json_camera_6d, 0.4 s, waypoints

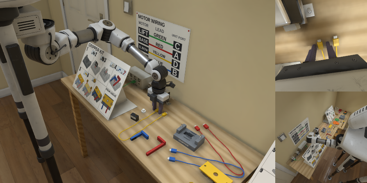R 106 99 1213, 0 83 56, 66 41 -63, 33. Base. Camera 766, 0 -83 -55
{"arm": {"position": [0.106, 0.099, 1.213], "rotation": [0.751, -0.369, 0.548, 0.661, 0.414, -0.626], "gripper": 0.033}, "base": [0.000, 0.000, 0.000]}

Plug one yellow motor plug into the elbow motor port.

{"arm": {"position": [0.105, 0.100, 1.214], "rotation": [0.750, -0.369, 0.549, 0.662, 0.418, -0.623], "gripper": 0.000}, "base": [0.000, 0.000, 0.000]}
